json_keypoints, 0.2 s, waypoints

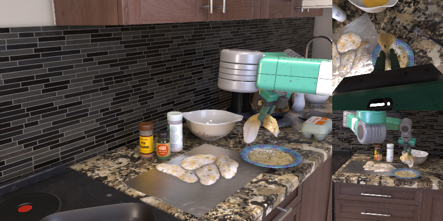R 418 -192 149, 43 -12 -89, -26 -97 0, 15. Base. Camera -110 920 502, 64 -72 -26, -75 -66 -2
{"arm": {"points": [365.7, -178.0, 256.1, 422.3, -175.6, 148.9, 413.3, -208.9, 149.0]}, "base": [0.0, 0.0, 0.000]}

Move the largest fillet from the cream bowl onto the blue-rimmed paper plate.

{"arm": {"points": [347.3, -174.6, 225.9, 394.5, -171.1, 114.5, 386.2, -201.7, 114.5]}, "base": [0.0, 0.3, 0.000]}
